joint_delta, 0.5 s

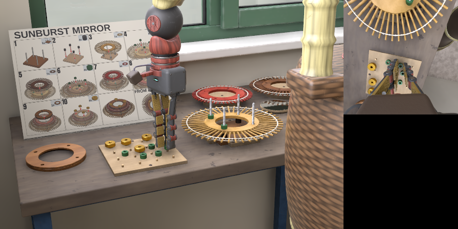R joints -43 25 47 92 0 15 112, 380 328 39, 0 1 -100, -94 -35 0, 13. Torso joints 320. Camera -647 569 474, 92 -23 -33, -25 -97 -3

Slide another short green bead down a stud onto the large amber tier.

R525395471572496565479496
